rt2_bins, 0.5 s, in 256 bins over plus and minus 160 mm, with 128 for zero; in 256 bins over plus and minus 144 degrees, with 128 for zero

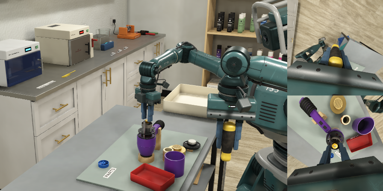R 416 -330 1029, 1 0 -100, -38 92 0, 27. L 428 298 1215, 0 1 -100, 88 -47 0, 29. Base. Camera 890 998 1622, -31 -89 -33, -95 32 2

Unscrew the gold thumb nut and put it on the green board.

0 128 128 138 128 128 90 193 128 128 128 128 128 128 253 128 128 128
